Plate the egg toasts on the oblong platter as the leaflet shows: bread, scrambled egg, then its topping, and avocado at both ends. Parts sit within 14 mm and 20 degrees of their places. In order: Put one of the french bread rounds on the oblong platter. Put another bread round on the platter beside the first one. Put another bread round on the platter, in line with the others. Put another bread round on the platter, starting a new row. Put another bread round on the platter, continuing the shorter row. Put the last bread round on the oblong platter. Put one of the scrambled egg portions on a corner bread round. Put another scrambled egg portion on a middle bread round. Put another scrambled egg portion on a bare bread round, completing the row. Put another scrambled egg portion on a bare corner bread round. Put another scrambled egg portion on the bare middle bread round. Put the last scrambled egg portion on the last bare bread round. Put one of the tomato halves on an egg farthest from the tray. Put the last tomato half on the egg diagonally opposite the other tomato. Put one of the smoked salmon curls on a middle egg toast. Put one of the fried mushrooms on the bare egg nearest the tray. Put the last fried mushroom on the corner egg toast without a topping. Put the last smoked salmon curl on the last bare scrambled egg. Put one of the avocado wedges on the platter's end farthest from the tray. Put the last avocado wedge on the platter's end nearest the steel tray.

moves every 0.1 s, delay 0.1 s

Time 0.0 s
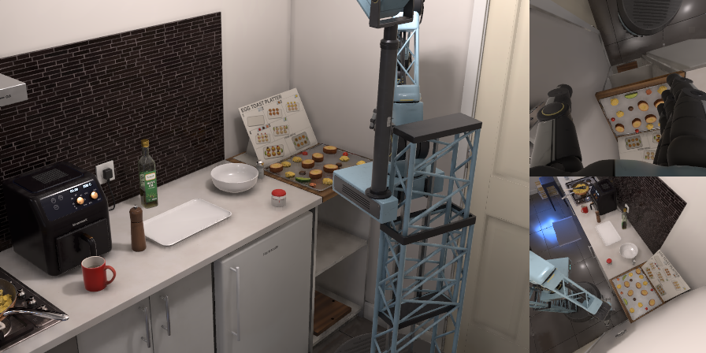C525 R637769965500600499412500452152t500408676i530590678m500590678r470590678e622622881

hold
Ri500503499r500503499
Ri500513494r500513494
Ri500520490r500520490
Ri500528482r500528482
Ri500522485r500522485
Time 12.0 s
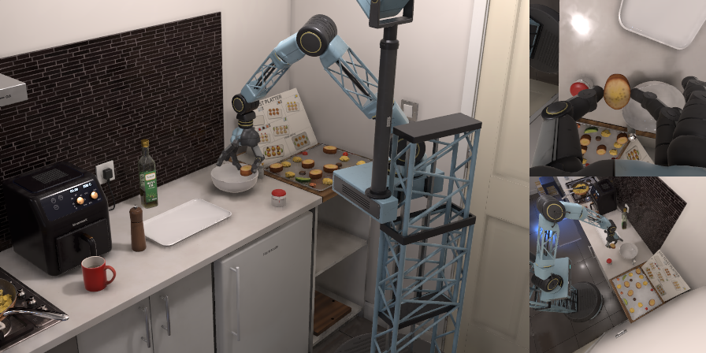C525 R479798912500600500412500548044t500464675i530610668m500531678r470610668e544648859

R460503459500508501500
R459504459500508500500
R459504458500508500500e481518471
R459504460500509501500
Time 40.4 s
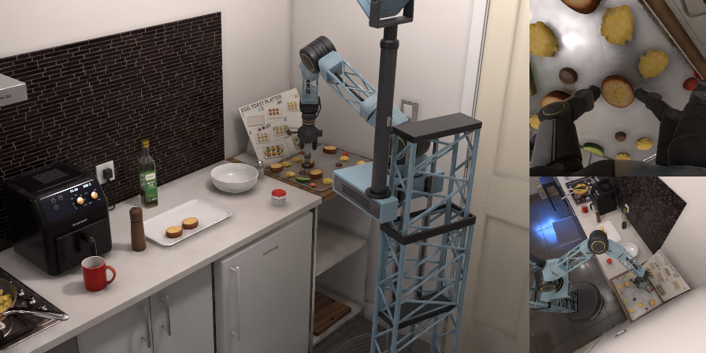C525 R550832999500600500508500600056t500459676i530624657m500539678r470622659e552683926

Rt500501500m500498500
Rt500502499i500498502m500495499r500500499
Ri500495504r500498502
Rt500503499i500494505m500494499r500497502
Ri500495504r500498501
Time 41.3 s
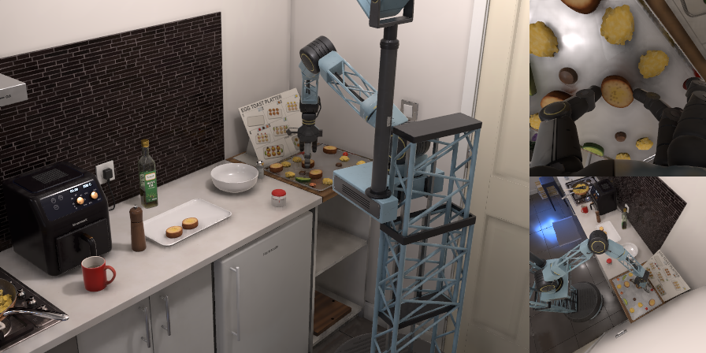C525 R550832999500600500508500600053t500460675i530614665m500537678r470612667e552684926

R497478494
R494471487t500503500i500498502
R488469477e494475473
R481469466e491473466
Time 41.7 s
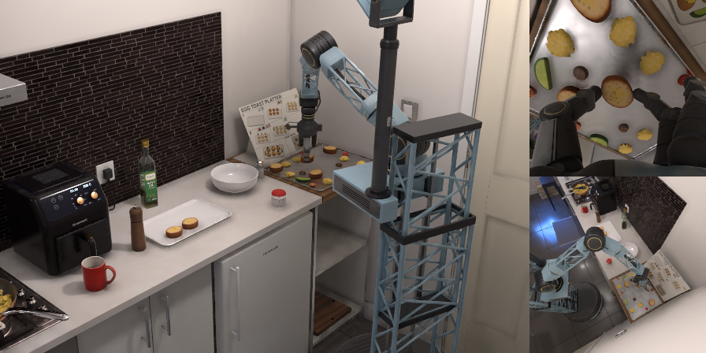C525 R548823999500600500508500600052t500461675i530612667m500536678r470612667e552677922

R477473459e491472462
R476476455e492474461
R475480453t500503500i500501499m500496500e492477461
R474483452e493479461
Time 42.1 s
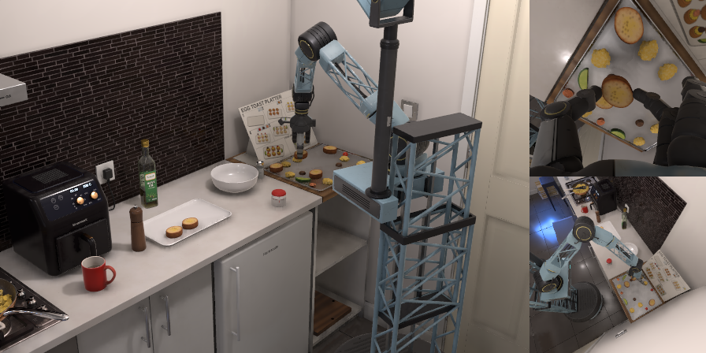C525 R539812990500600501508499600052t500461676i530611668m500536678r470612667e549665906

R474485452e494481462
R474486452i500499500e495483462
R472487452499501500500e495485462
R471489452e495487463
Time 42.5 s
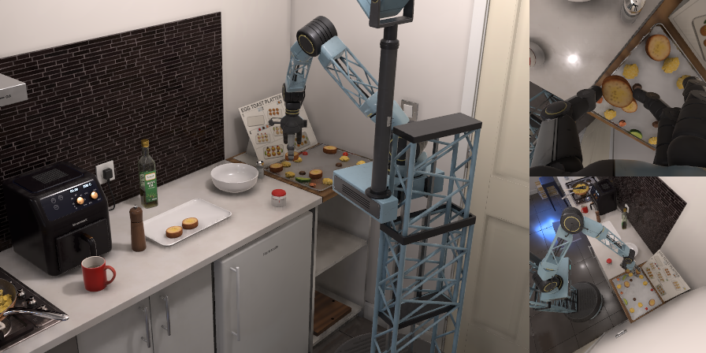C525 R528806970500600501508499600051t500462676i530611668m500536678r470612667e547657890

R469492453e494490464
R468494454e494492466
R467495454e494495467
R466496454e494497468
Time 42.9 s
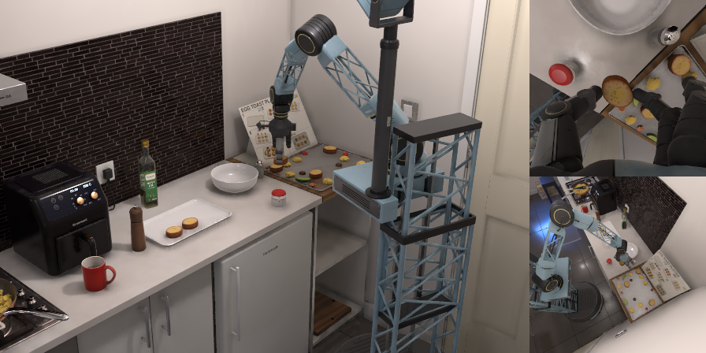C525 R515802950500600501509499600051t500462676i530610668m500536678r470612667e544652874

R465498455e493499469
R464499456t500504499m500495499e492501470
R462500457e491503471
R461501458e490505472
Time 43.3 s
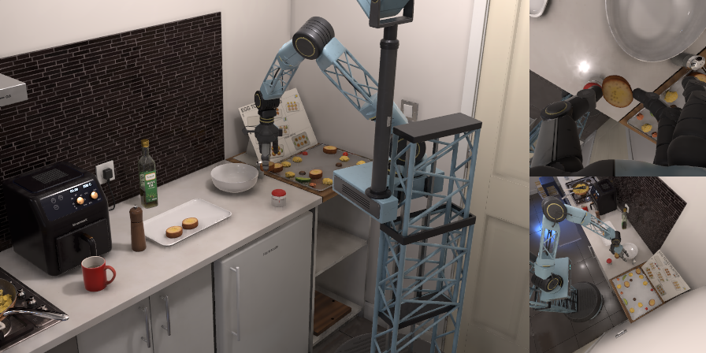C525 R500801932500600501509499600050t500462676i530610668m500536678r470612667e542651861

R461502459499501501500e489507473
R461504460e489509474
R459504461
R459505462
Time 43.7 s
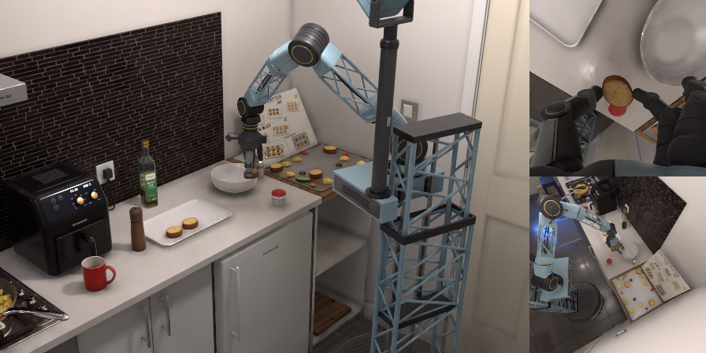C525 R484803915500600500510500600050t500462676i530610668m500536678r470612667e537654849

R458506463
R457507464
R456508464
R456509465e483522479
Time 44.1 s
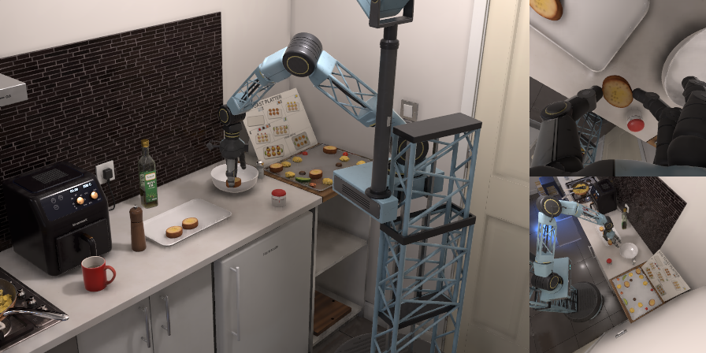C525 R466805899500600500510500600050t500463676i530610668m500536678r470612667e531660840

R458513466
R460518467
R466525472
R474532479500501501500
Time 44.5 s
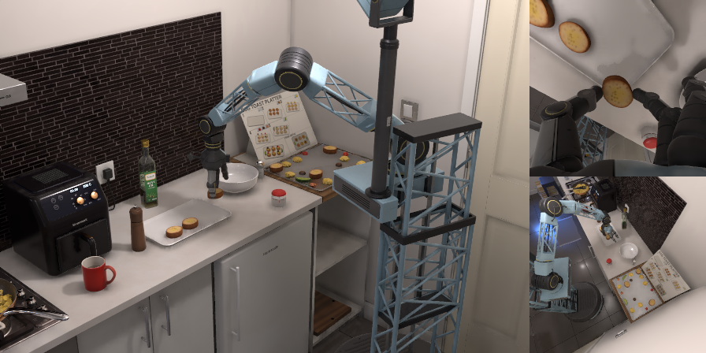C525 R448812885501600500510500600050t500463676i530610668m500535678r470612667e524671832

R484535486
R491532493
R497525498e491517500
R499519500
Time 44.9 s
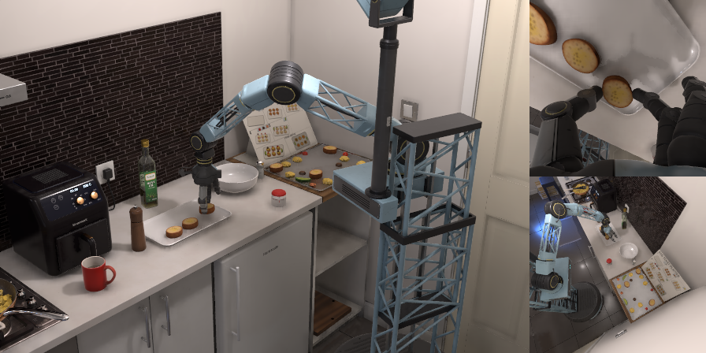C525 R442825880501600500511500599049t500463676i530610668m500535678r470612667e517682830

R500512499
hold
hold
hold
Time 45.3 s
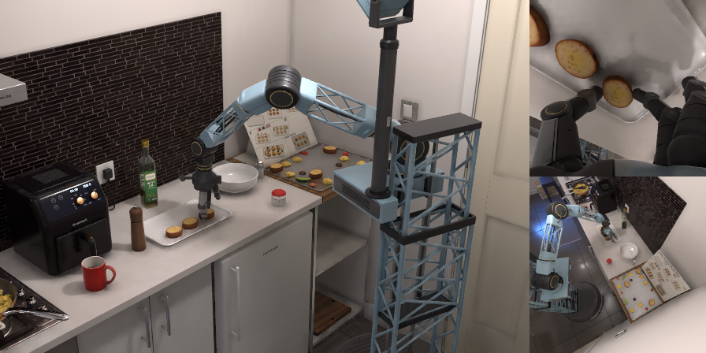C525 R442830880500600500511500599049t500463675i530610668m500535678r470612667e515686830

hold
R500501501
R500502501
R500503500
R500504500
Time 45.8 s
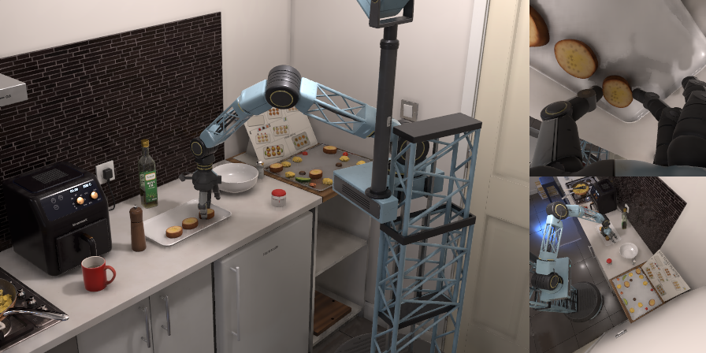C525 R442830880500600500511500599049t500463675i530610668m500535678r470612667e515686830

R501504500
R501503501
R500503500
R500503500
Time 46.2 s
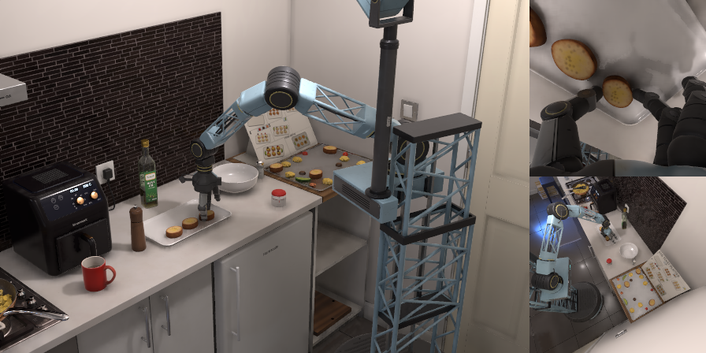C525 R442832880500600500511500599049t500463675i530610668m500535678r470612667e515687830

hold
R500500500
hold
R501500500
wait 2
